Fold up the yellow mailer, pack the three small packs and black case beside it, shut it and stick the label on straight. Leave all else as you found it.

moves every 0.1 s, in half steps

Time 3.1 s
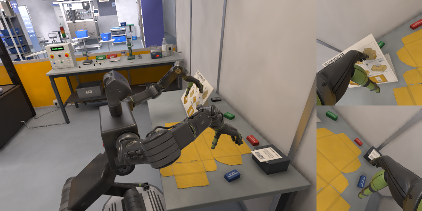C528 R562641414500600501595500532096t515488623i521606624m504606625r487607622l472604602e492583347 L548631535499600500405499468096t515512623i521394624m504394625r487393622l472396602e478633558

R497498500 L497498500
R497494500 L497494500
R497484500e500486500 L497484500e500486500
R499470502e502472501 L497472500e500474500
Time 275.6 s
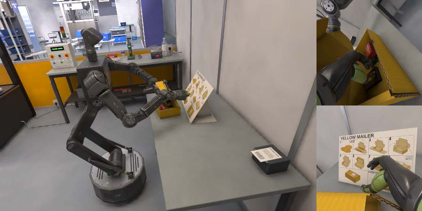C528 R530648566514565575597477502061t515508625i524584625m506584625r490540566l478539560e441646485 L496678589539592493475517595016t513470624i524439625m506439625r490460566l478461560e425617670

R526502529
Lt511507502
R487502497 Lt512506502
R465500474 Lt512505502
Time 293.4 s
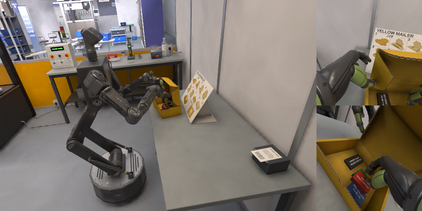C528 R501668574510599509571486569012t515533624i524560625m507560625r490540567l479539560e449637483 L510650615557565451422524442061t513492624i524416625m506416625r490460566l478461560e396661637

L545494470t506504500e544486503
Rt497494502 L548498479t505501500e544482510
L550502489e540482504
Rt497493502 L545502495t503498500
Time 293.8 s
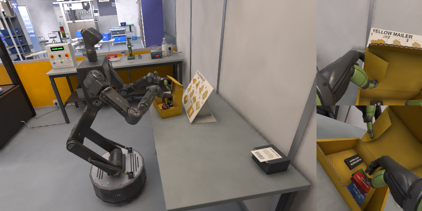C528 R501668574510599510571486569011t515535624i524560625m507560625r490540567l479539560e449637483 L520650611557565451422524442065t517495624i524416625m506416625r490460566l478461560e405658638

L528502497t502497500
Rt498492502 L506500499t502496501
L471498504t501495501
L442498512t501495501
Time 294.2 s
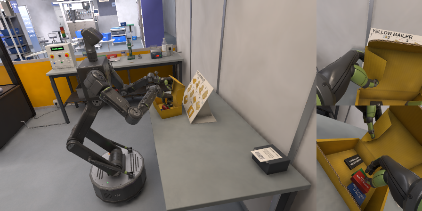C528 R502668574510599510571486569010t515535625i524560625m507560625r490540567l479539560e449637483 L519650611557565451422524442063t518494624i524416625m506416625r490460566l478461560e405658638

L433500528t499495500
Rt497491501 L436500544
L446494560t498497500
L457488566t498500500
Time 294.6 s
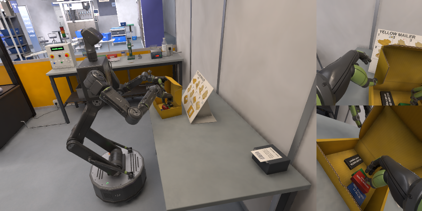C528 R502668574510599510571486569011t515534624i524560625m507560625r490540567l479539560e449637483 L505649622558565451423524441058t516488625i524416625m506416625r490460566l478461560e393660645

R499522494t498491502 L475490544t498502500
Rt498491502 L492496516
Rt498491502
hold
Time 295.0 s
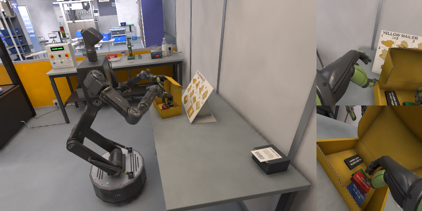C528 R502668574510599510571486569011t515534624i524560625m507560625r490540567l479539560e449637483 L502648626558565451423524441060t515490625i524416625m506416625r490460566l478461560e389658650

L501500498
Rt498490502
R498514493t498482502i500508500m500508500 L504502501500504500500t500507500i500492500m500493500
R493480492499502502500t499467500i500519500m500520500 L518510512500518497500t500515500i500485500m500485500
R484440495499504502500t499458498i500521500m500521500 L532516524499528494500
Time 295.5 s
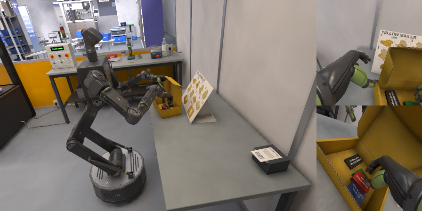C528 R501667573509599508572487568031t514522626i524568626m507568625r490540567l479539560e449636482 L504649627555565448420525446073t515497625i524409626m506409625r490460566l478461560e390656654

R466408501499508502500t501473497i500517500m500517500 L544520522497530495500
R448400504493514505500t501499499 L551522513497528495500
R442400507492518507500t502511501 L556522501498524493500
R449396512491520508500t502512501e545458552 L556522494499522494500
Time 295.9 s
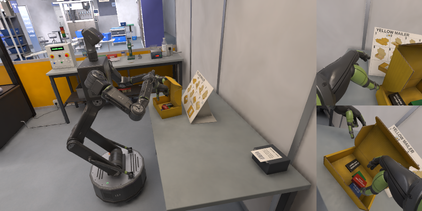C528 R492648573507600505578492562067t515503624i524584626m507584625r490540567l479539560e455631486 L515654629545562436411527463090t515506625i524401625m506401625r490460566l478461560e398646665

R465392518491520508500t500507500e554442567 L559524491500520497500
R483388525490520510500t499503500e556426577 L559524491500518497500
R496388527490520510500e556400574 L557524487498518496500
R509392533491518508500e550374559 L552522483498520496500
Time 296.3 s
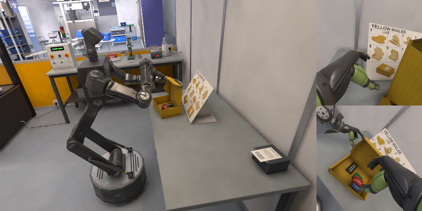C528 R488625578501600497587501550060t515509624i524584626m507584625r490540567l479539560e466616500 L527660627537560429407529476090t515506625i524401625m506401625r490460566l478461560e412641663

R536412542491518508500e537370553 L538524472499522494500
R563436549491518508500e521376556 L524522461499522494500
R582460554493516505500e509396556 L507522454501522496500
R591480556495514503500e497430570 L495516452501520496500
